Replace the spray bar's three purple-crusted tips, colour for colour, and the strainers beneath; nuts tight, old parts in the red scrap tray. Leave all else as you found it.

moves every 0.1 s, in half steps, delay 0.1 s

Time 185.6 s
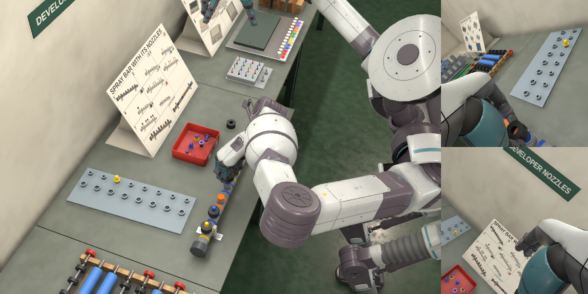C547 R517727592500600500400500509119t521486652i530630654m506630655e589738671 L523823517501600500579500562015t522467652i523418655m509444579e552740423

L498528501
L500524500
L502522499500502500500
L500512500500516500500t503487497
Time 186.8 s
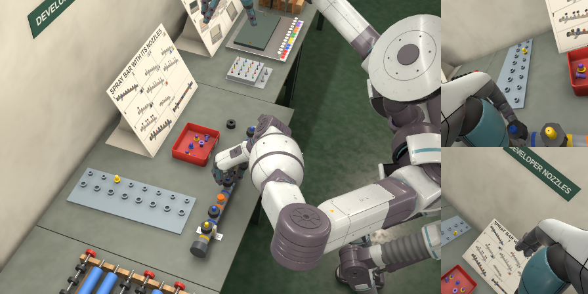C547 R517727592500600500400500509119t521486652i530630654m506630655e589738671 L523828517500600499599500514015t523467653i523419655m509444579e559745408

L500504500500538500500
L500502500500538500500
L500502500502536499500t500491498i501511497
L500502500503524501500t500497499i500504499
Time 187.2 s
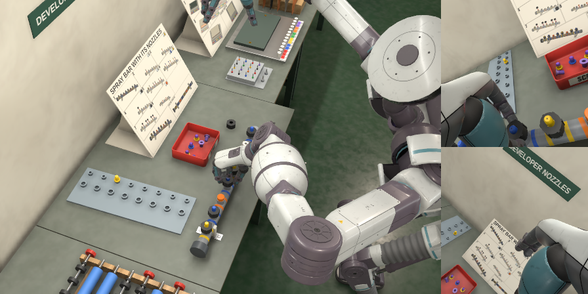C547 R517727592500600500400500509119t521486652i530630654m506630655e589738671 L522828517500600499599500487015t522467652i523418655m509444579e564746401

Lt500501500i500499500
hold
L500502500t500501500
Li500499500
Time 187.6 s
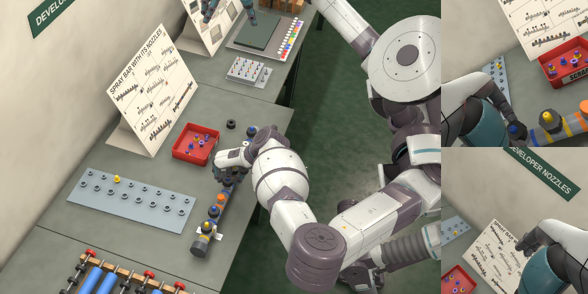C547 R517727592500600500400500509119t521486652i530630654m506630655e589738671 L522828517500600500599500483018t523469653i523417655m509444579e566747400

Lt500503500i500497500
Lt500507500i499492500m500501504
Lt499507501m500502508
Lt499504501m500502509
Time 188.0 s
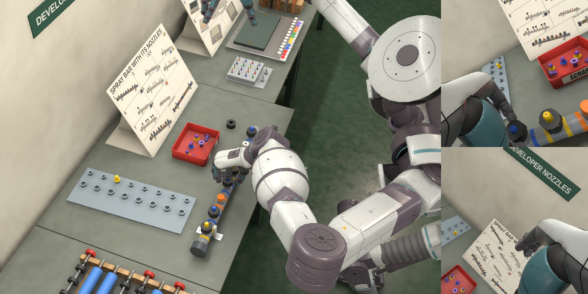C547 R517727592500600500400500509119t521486652i530630654m506630655e589738671 L522829517500600500599500483026t522474653i522410655m509445583e566747400

Lm500500509
L500498500
L500496500m500499504
hold
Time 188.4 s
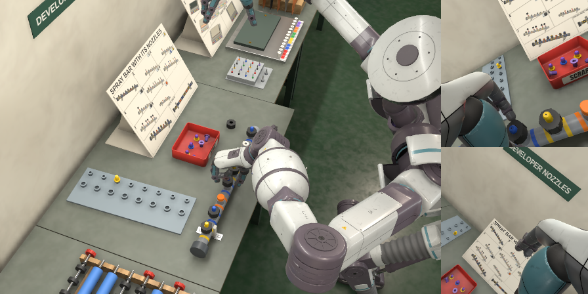C547 R517727592500600500400500509119t521486652i530630654m506630655e589738671 L522828517500600500599500483028t522476654i522408655m509446592e566747400

hold
hold
L487498506499500498500
L475494509e491486515
L471496495500498500500
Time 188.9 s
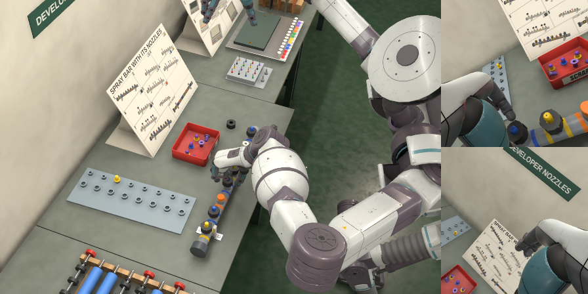C547 R517727591500600500400500509119t521486652i530630654m506630655e589738671 L521828518500600500599500483029t522476654i522408655m509445592e565746401

L472498478
L465500475500496500500t499493499
L457500485500496500500t499489499
L458502508501496502500t501486499
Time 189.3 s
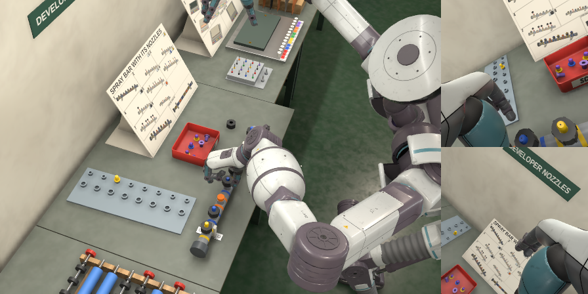C547 R517727591500600500400500509119t521486652i530630654m506630655e589738671 L515827514501600500599499485037t519484654i522408655m509445592e566747399

L467502526501496502500t504486499
L484500538500496500500t507489499e471490537
L505500542500496500500t508495500e472486539
L524502534t507501500
